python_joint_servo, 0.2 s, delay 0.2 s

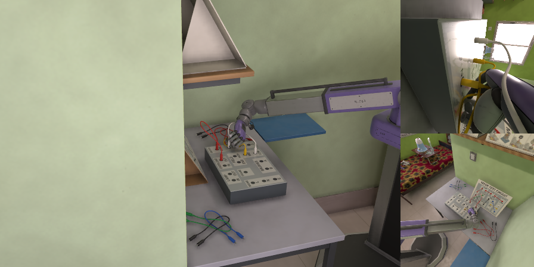R joints 62 74 248 63 -79 -168, 554 -565 877, 75 -27 -60, 35 94 1, 0, tips 14 38 104, 19 57 104, 7 32 70, -8 29 64, -17 32 56. Torso joints 714. Base. Camera 1762 848 1928, -53 -71 -47, -80 60 0
arm.servo_j([1.089, 1.284, 0.248, 1.107, -1.372, -2.930])
arm.gripper.move(0.000)
arm.move_thumb(0.014, 0.038, 0.104)
arm.move_index(0.019, 0.057, 0.104)
arm.move_middle(0.007, 0.032, 0.070)
arm.move_ring(-0.008, 0.029, 0.064)
arm.move_little(-0.017, 0.032, 0.056)
torso.move(0.714)
base.move(0.000, 0.000, 0.000)

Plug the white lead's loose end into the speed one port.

arm.servo_j([1.087, 1.284, 0.249, 1.105, -1.371, -2.928])
arm.move_thumb(0.018, 0.039, 0.101)
arm.move_index(0.019, 0.057, 0.101)
arm.move_middle(0.006, 0.033, 0.079)
arm.move_ring(-0.009, 0.030, 0.070)
arm.move_little(-0.017, 0.032, 0.065)
